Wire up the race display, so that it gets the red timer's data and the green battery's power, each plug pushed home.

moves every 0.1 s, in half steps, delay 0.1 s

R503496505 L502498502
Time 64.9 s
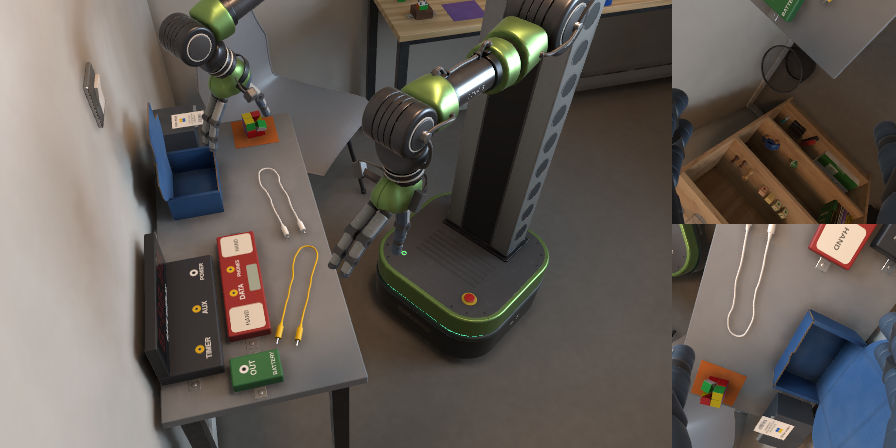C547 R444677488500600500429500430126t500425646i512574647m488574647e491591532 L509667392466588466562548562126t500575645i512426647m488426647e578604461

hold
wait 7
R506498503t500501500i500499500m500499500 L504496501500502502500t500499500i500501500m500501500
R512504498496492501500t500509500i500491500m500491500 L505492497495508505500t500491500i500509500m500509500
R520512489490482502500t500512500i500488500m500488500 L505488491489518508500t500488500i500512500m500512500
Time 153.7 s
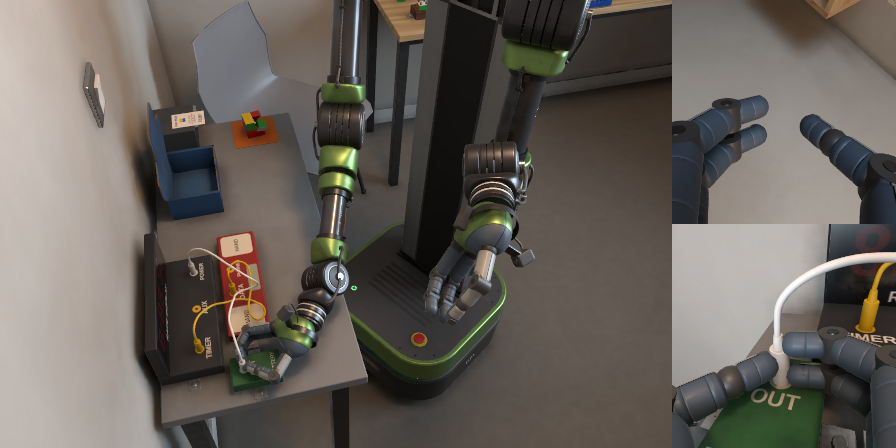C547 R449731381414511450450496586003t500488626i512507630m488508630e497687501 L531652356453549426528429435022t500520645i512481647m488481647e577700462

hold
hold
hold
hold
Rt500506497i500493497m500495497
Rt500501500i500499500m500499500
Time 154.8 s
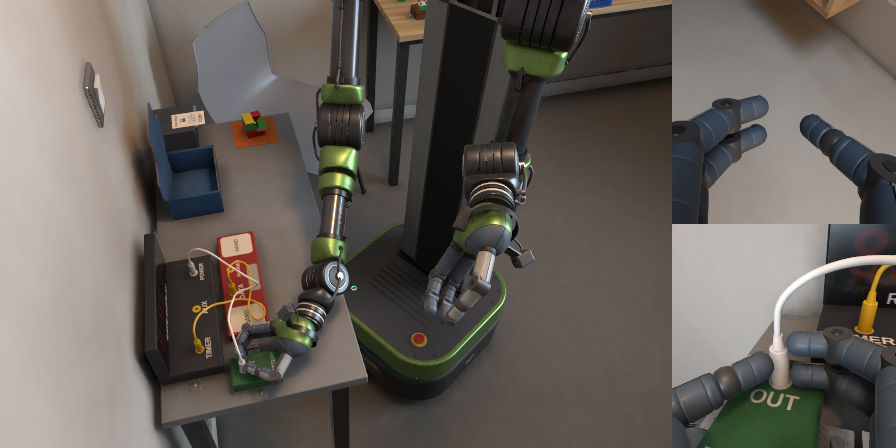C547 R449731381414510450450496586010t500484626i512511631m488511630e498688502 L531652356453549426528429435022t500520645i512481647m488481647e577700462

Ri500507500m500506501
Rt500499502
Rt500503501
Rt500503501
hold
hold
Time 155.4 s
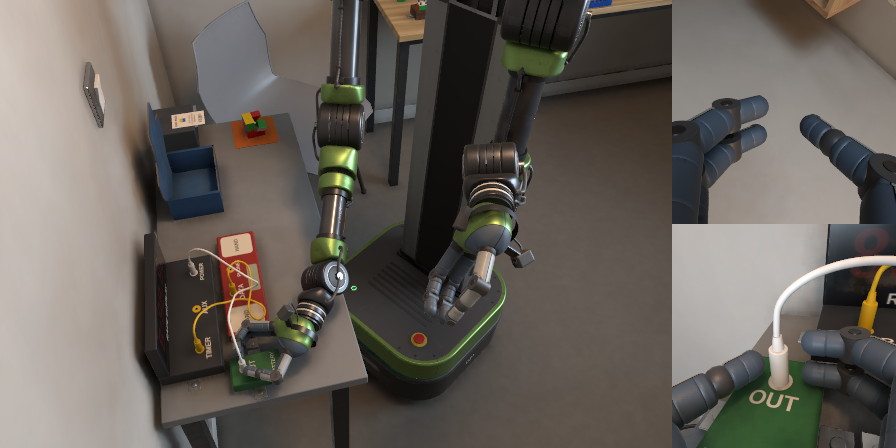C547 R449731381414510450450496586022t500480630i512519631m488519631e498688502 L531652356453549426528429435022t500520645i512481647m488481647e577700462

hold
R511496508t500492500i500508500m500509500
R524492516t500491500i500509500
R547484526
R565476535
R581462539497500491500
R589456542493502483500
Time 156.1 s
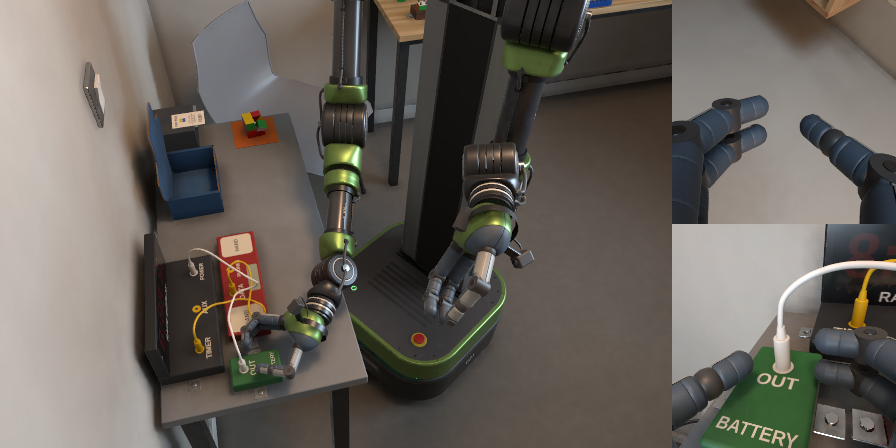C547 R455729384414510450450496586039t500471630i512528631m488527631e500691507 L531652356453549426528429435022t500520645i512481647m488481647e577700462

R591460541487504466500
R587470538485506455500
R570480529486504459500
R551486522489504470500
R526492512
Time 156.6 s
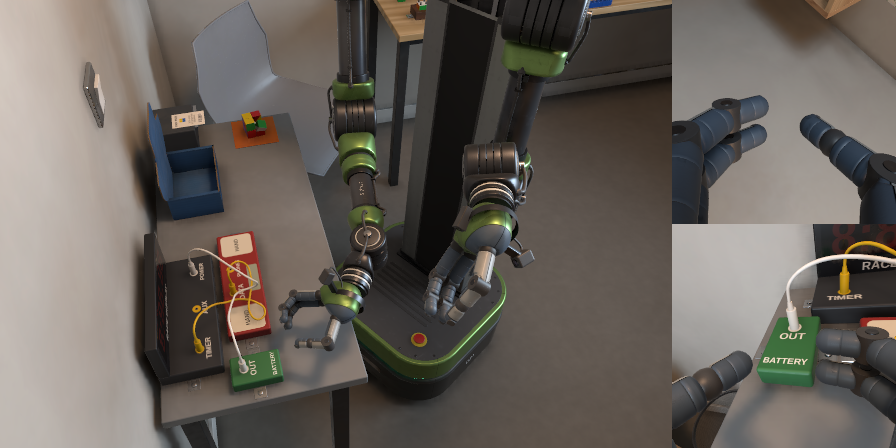C547 R474722392417526451453514587040t500471630i512528631m488528631e505696519 L531652356453549426528429435022t500520645i512481647m488481647e577700462

hold
R502498502
R500498502500500500500
hold
hold
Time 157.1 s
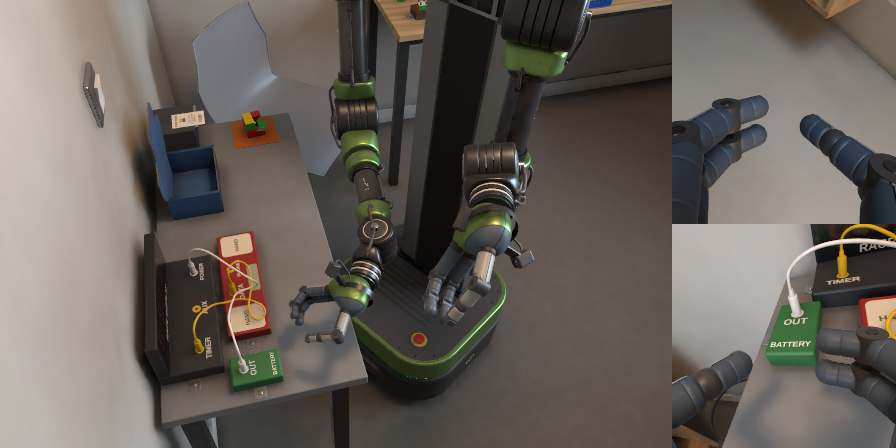C547 R477721393418530451455519587040t500471630i512528631m488528631e506696521 L531652356453549426528429435022t500520645i512481647m488481647e577700462

hold
hold
hold
hold
hold
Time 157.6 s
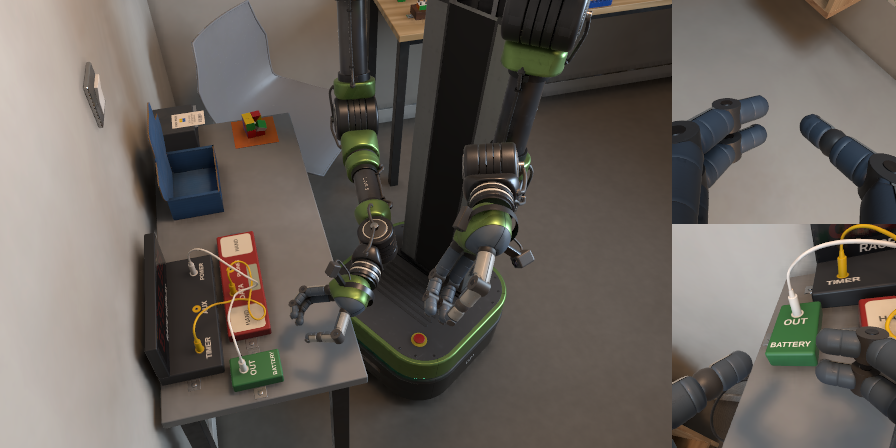C547 R477721393418530451455519587040t500471630i512528631m488528631e506696521 L531652356453549426528429435022t500520645i512481647m488481647e577700462

hold
hold
hold
hold
hold
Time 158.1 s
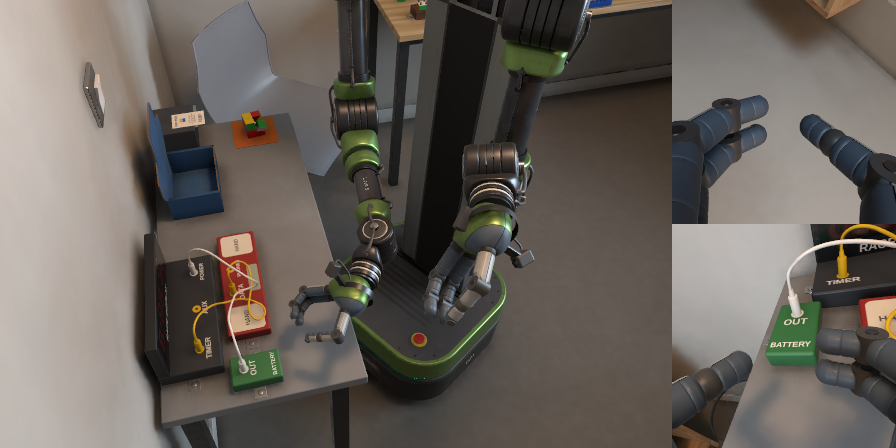C547 R477721393418530451455519587040t500471630i512528631m488528631e506696521 L531652356453549426528429435022t500520645i512481647m488481647e577700462

done
